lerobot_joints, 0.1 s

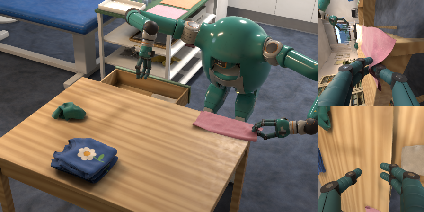R joints 122 97 -67 117 -89 83 51, 549 -301 901, 43 1 -91, -91 1 -43, 40, tips 0 -29 145, 12 28 147, -12 28 147. L joints 87 91 -72 77 0 67 70, 582 301 806, 20 -94 -28, 0 29 -96, 0, tips 0 8 146, 12 -4 148, -12 -5 147. Torso joints 272. Base. Camera 2227 610 1978, -75 -36 -55, -45 89 2
{"right_j1.pos": 122.4, "right_j2.pos": 96.6, "right_j3.pos": -66.8, "right_j4.pos": 117.2, "right_j5.pos": -89.4, "right_j6.pos": 82.6, "right_j7.pos": 51.5, "right_grip.pos": 32, "right_thumb_x.pos": 0.0, "right_thumb_y.pos": -29.3, "right_thumb_z.pos": 145.4, "right_index_x.pos": 11.5, "right_index_y.pos": 28.1, "right_index_z.pos": 146.6, "right_middle_x.pos": -11.5, "right_middle_y.pos": 27.8, "right_middle_z.pos": 146.6, "left_j1.pos": 87.2, "left_j2.pos": 90.9, "left_j3.pos": -72.0, "left_j4.pos": 76.6, "left_j5.pos": -0.2, "left_j6.pos": 67.0, "left_j7.pos": 70.5, "left_grip.pos": 0, "left_thumb_x.pos": 0.0, "left_thumb_y.pos": 7.7, "left_thumb_z.pos": 146.3, "left_index_x.pos": 11.5, "left_index_y.pos": -4.1, "left_index_z.pos": 147.6, "left_middle_x.pos": -11.5, "left_middle_y.pos": -5.2, "left_middle_z.pos": 147.2, "t1.pos": 271.7, "forward.pos": 0.0, "left.pos": 0.0, "turn_left.pos": 0.0}

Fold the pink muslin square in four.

{"right_j1.pos": 122.4, "right_j2.pos": 96.6, "right_j3.pos": -66.8, "right_j4.pos": 117.2, "right_j5.pos": -89.3, "right_j6.pos": 82.5, "right_j7.pos": 51.5, "right_grip.pos": 32, "right_thumb_x.pos": 0.0, "right_thumb_y.pos": -28.8, "right_thumb_z.pos": 145.4, "right_index_x.pos": 11.5, "right_index_y.pos": 27.9, "right_index_z.pos": 146.6, "right_middle_x.pos": -11.5, "right_middle_y.pos": 27.7, "right_middle_z.pos": 146.5, "left_j1.pos": 93.2, "left_j2.pos": 93.7, "left_j3.pos": -73.1, "left_j4.pos": 83.0, "left_j5.pos": -9.8, "left_j6.pos": 61.1, "left_j7.pos": 78.4, "left_grip.pos": 0, "left_thumb_x.pos": 0.0, "left_thumb_y.pos": -1.6, "left_thumb_z.pos": 142.2, "left_index_x.pos": 11.5, "left_index_y.pos": 4.0, "left_index_z.pos": 144.3, "left_middle_x.pos": -11.5, "left_middle_y.pos": 2.2, "left_middle_z.pos": 144.2, "t1.pos": 271.8, "forward.pos": 0.0, "left.pos": 0.0, "turn_left.pos": 0.0}
